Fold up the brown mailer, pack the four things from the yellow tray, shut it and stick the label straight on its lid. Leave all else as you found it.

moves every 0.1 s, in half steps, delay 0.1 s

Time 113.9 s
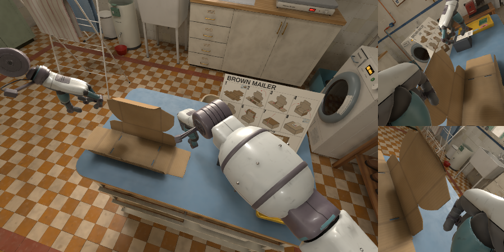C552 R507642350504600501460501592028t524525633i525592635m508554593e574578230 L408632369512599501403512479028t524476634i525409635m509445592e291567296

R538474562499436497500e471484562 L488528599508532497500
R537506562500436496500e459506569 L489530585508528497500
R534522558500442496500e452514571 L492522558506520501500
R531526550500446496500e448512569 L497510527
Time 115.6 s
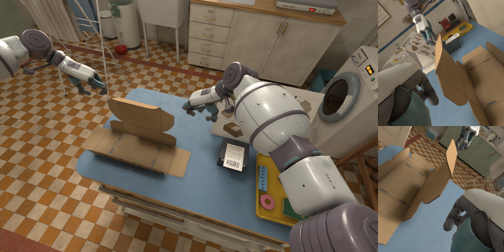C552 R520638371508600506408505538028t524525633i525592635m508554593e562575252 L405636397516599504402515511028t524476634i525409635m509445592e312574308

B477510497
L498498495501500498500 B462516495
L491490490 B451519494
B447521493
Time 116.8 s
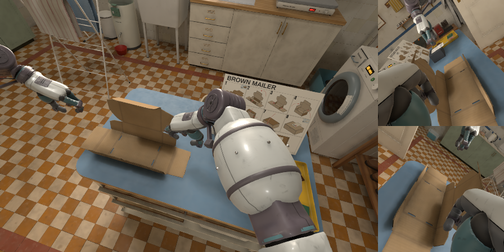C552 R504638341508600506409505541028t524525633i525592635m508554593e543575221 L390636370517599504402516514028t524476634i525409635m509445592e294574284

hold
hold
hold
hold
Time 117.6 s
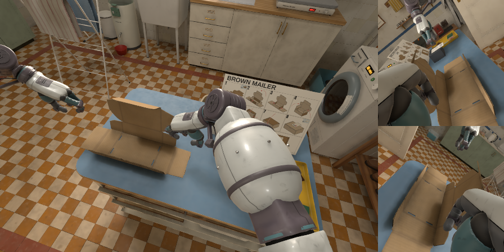C552 R504638341508600506409505541028t524525633i525592635m508554593e543575221 L390636370516599504402516514028t524476634i525409635m509445592e294574284

R495604496 L500606496
R497608501e480544502 L500610500e524544495
R496604500e476540505 L500606500e528540497
R495598496e476540505 L497598497e528540497
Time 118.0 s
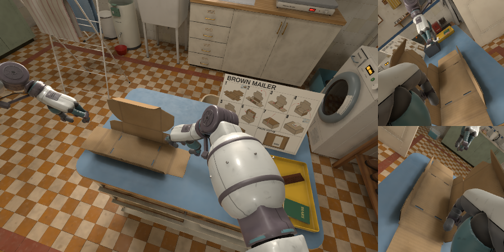C552 R503655341508600506409505541028t524525633i525592635m508554593e539583222 L390654369517599503402516514028t524476634i525409635m509445592e298582283

R495584496e477536503 L498584495e526538496
R495566496 L497566497
R498534499501500498500 L501536498
L499516497499500502500
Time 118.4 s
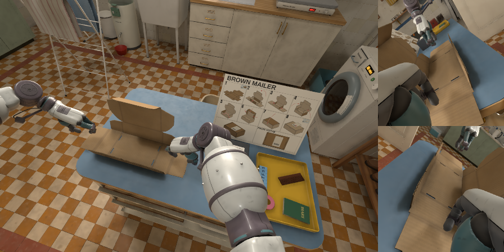C552 R502673340508600506409505541028t524525633i525592635m508554593e534590223 L389671369517598503402516514028t524476634i525409635m509445592e304590282

R500502500
hold
hold
hold
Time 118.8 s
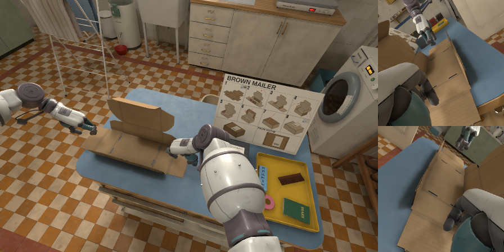C552 R503675340508600506409505541028t524525633i525592635m508554593e533591223 L389673369516599503402516514028t524476634i525409635m509445592e305590282

hold
L501500498
hold
hold
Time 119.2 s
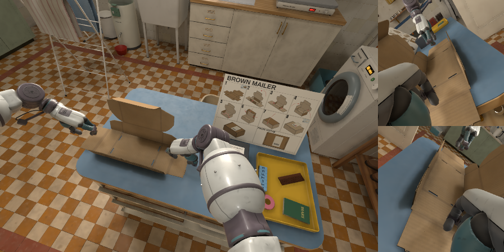C552 R503675340508600506409505541028t524525633i525592635m508554593e533591223 L389673369516599503402516514028t524476634i525409635m509445592e304590282

hold
Ri503495503
hold
Ri504490497
Ri503490496
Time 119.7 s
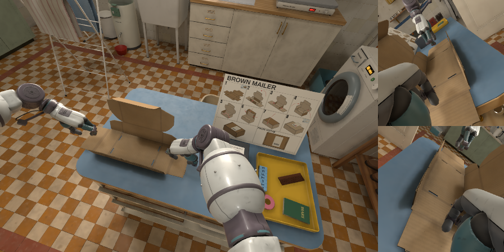C552 R502675340508600506409505541026t524525633i527588637m508554593e533591223 L389673368516599503402516514028t524476634i525409635m509445592e304591282

Ri503490496
Ri502491495
Ri501491495
Ri501491494
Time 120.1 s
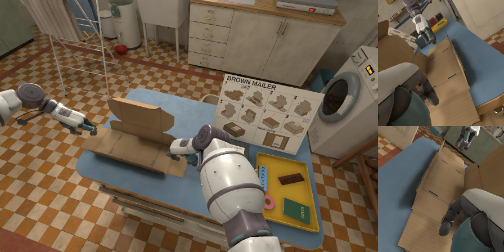C552 R502675340508600506409505541020t524525633i530577633m508554593e533591223 L389673368516599503402516514028t524476634i525409635m509445592e304591282

Ri500492494
Ri500492494
Ri499493493
Ri499493494
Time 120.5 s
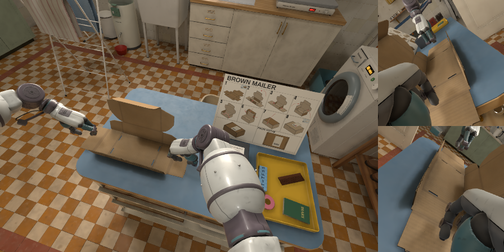C552 R502675340508600506409505541014t524525633i531564624m508554593e533591223 L389673368516599503402516514028t524476634i525409635m509445592e304591282

Ri499494495
Ri499494496
Ri500494496
R498500499i500494496
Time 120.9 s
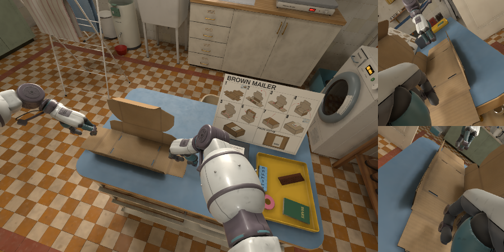C552 R503675340508600506409505541010t524525633i530555617m508554593e533591223 L389673368516599503402516514028t524476634i525409635m509445592e304591282

Ri500494496
Ri499494495
Ri499495495
Ri499495495
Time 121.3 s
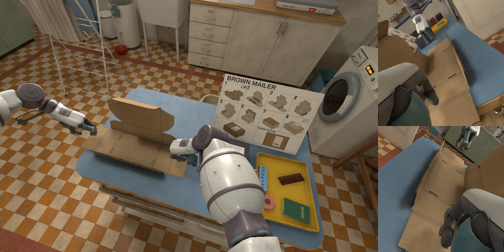C552 R502675340508599506409505541006t524525633i530548611m508554593e534591223 L389673368516599503402516514028t524476634i525409635m509445592e304591282

R500510500i499495495 L502512501
R500530500i500495496 L502534501
R497544501i500497497 L504548500
R497542503 L504544500
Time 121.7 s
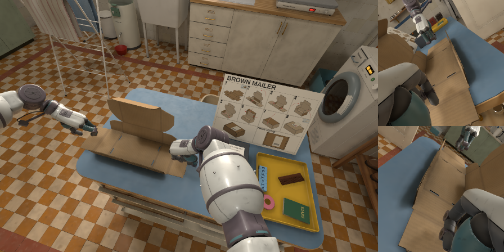C552 R502677340508600506409505541003t524525633i529541605m508554593e532592223 L390676369516599503402516514028t524476634i525409635m509445592e306592282

R501524503 L504526502
R500510500
hold
hold
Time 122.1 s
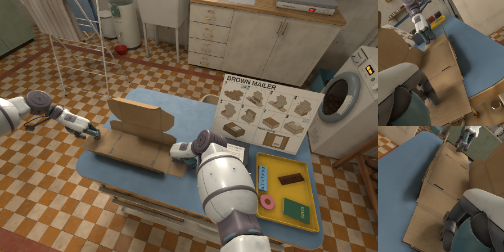C552 R502683340508599506409505541002t524525632i529540603m508554593e530595224 L390682369516599503402516514028t524476634i525409635m509445592e310595282

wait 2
Li500499500
hold
L500500504
hold
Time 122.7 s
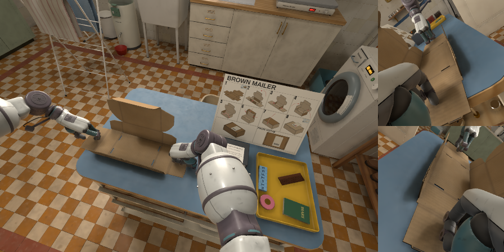C552 R502683340509599506409506541002t524525632i529540603m508554593e530595224 L390683368516599503402516514028t524476634i525409635m509445592e309595282

hold
hold
R495504502 L505498498
R488504503 L512500498
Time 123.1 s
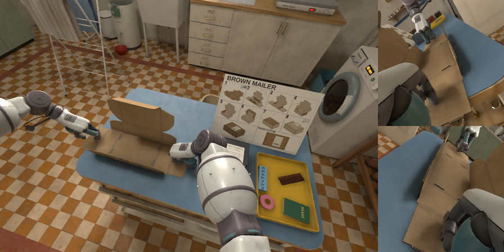C552 R502683340509599505409506541002t524525632i529540603m508554593e530595224 L390683369516599503402516514028t524476634i525408635m509445592e310595282

R483504504 L514500497
R485506504 L514500497
R486506503 L514500497
R483506504 L515502496
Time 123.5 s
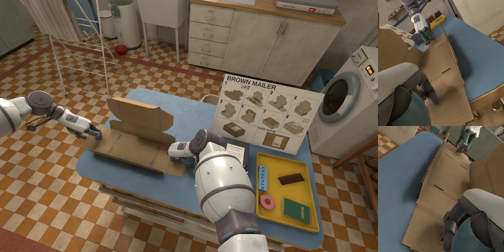C552 R500682341509599506409506541004t524523633i529540603m508554593e529595225 L392682368516599503402515514030t524477634i525408635m509445592e310595282

L514502497t500498499
Lt500497498
hold
Lt501496498
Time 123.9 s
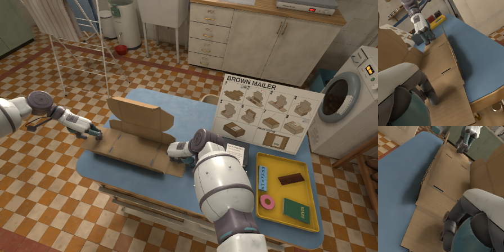C552 R500682341509599505409506541005t523522634i529540603m508554593e529595225 L393682368516599503402515514030t524478634i525408635m509445592e310595282

Lt501495498
R490506502 L510502498e498494504
R491504500 L509502500t501495497
R493498501 Lt501497499i500501500
R492494503 Lt500497499i500503499m500500499
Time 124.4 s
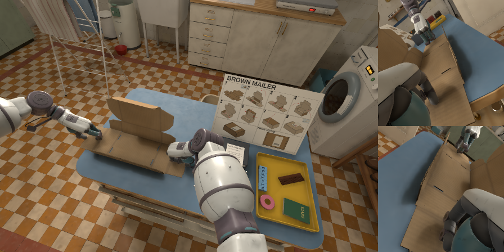C552 R500682341509599505409506541005t523522634i529540603m508554593e529595225 L392682368516599503402515514030t524477634i525408635m509445592e310595282

R492494503 L510502498t500496500i501504499m500501496
L508502497
R501498498 L500502500t500496499i500501500m500500496
R509502495 L493502501t500497499m500500496
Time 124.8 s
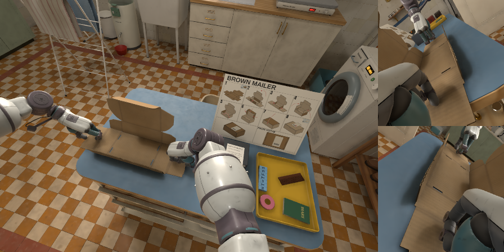C552 R500681341509599506409505541005t523521635i529540603m508554593e530595225 L392682368516599503402515514028t524477635i525411634m509446589e310595282

R509508495e503496497 L491502500t500499499i499497501m500500505
R505514498
R500512500
hold
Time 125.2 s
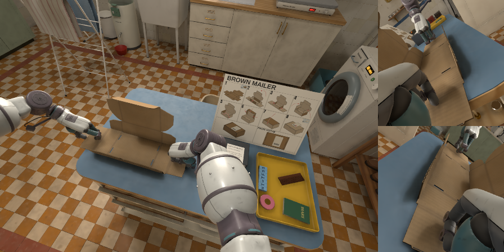C552 R501682341508599506409505541002t524525633i529540603m508554593e530594224 L391682368516599503402516514027t524475633i525409635m509446592e309595282

R496506500 L504504500
R491506500 L509502500
R488504502 L512502498
R486504503 L512500497
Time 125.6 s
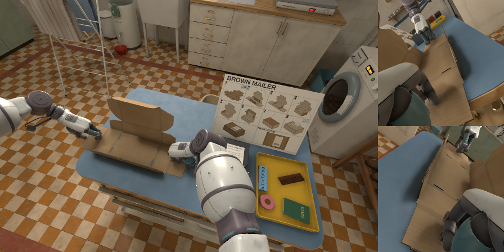C552 R501682341508599506409505541003t524524633i529540603m508554593e529595225 L392682368516599503402516514028t524476634i525409635m509446593e310595282

R486500503 L512494497
R486494503 L512486497t500498499
R488488502 L512480498t500497498
R488482502 L512478497
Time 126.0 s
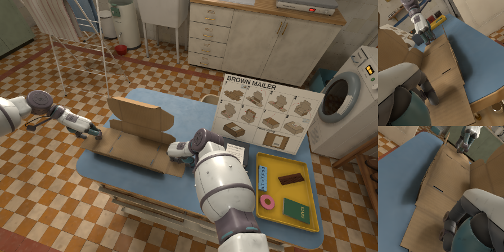C552 R500682341509599505409506541005t523521635i529540603m508554593e530595225 L393681368516599503402515514030t524478635i525409635m509446593e309594282

R486476503 L513476495t500496497
R483474504 L518474493
R481474505 L522474494t500495497
R477474508 L523474492
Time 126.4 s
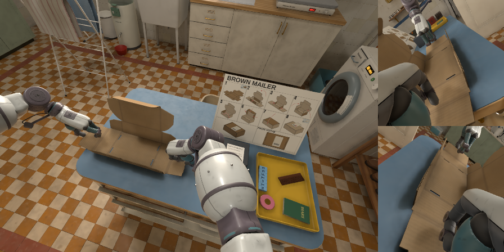C552 R499677341509599506409506541006t523521635i529540603m508554593e531593224 L393676368516599504402515514030t524477634i525409635m509446593e307592282

R473474508 L527476492
R470476509 L529480493t501496498e498488506
R475486507 L522490494t501497499
hold
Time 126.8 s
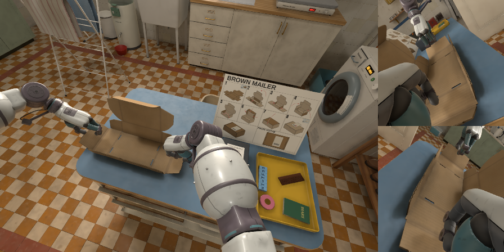C552 R496671342509599506409506541006t523520635i529540603m508554593e532591225 L397670367516599504402515514026t524474632i525409635m509446593e306590283

Lt501500501
hold
Lt501501502
Lt501501502
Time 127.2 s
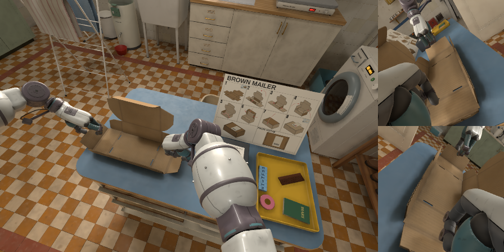C552 R495670342509599505409506541006t523521635i529540603m508554593e532590225 L398669366516599503402515514025t524473631i525409635m509446593e306589283

Lt501502503
hold
hold
R478500506 L517498496t502501501
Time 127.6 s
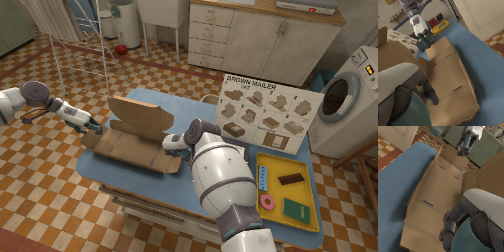C552 R495670342509599505409506541006t523521635i529540603m508554593e532590225 L398669366516599503402515514027t524475633i525409635m509446593e306589283

R468492508e499492506 L527492492
R463490510 L534490493
R467496510 L529494493
R473502508 L522498494
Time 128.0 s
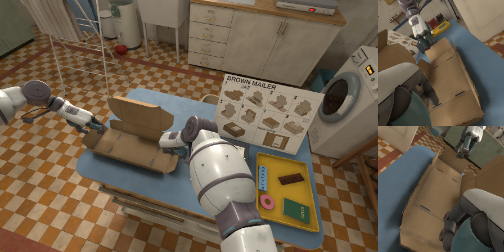C552 R492668343509599505409506541005t523522634i529540603m508554593e532588227 L400667366516599503402515514028t524476634i525409635m509446593e306588284

R481506505 L517502496
R488510503 L510502498
L507502499t501500500
hold
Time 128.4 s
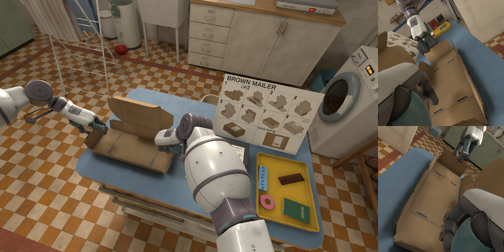C552 R488666344509599505409506541002t523525632i529540603m508554593e531588228 L404666364516599503402515514028t525476634i525409635m509446593e307588284

hold
hold
R512518497 L487510505
R527526492 L472518510t500499500
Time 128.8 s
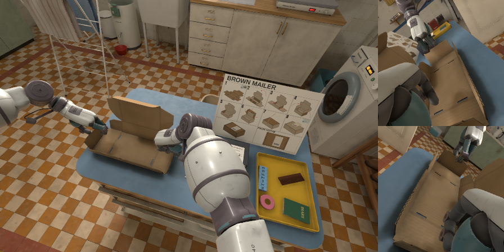C552 R488666345509599505409506541002t524525632i529540603m508554593e531588228 L404666364516599503402516514028t525476634i525409635m509446593e307588284

R535534489 L465526511
R531538489 L467526512
R535532489 L462520512e493500497
R543510490 L457510514t499500500
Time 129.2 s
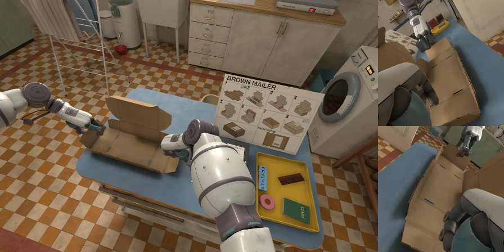C552 R494671342508600505409506541002t524524633i529540603m508554593e532590226 L398670366516599503402516514027t525475634i525409635m509446593e306590283

R540500489 L462500512
R527502488 L472502503
hold
R504502500
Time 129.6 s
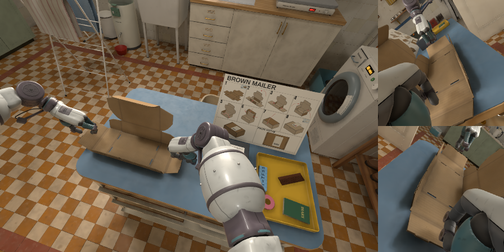C552 R502672340508599506409505541002t524525633i529540603m508554593e534591223 L391670368516599503402516514027t524475634i525409635m509446593e304590282

hold
hold
hold
hold
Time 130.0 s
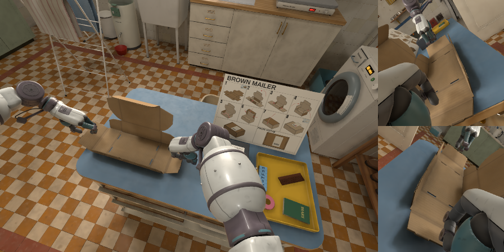C552 R502672341508599506409505541002t524525633i529540603m508554593e534591223 L391671369516599503402516514027t524475634i525409635m509446593e304589282

L499504497
R501504498
L499504497
hold
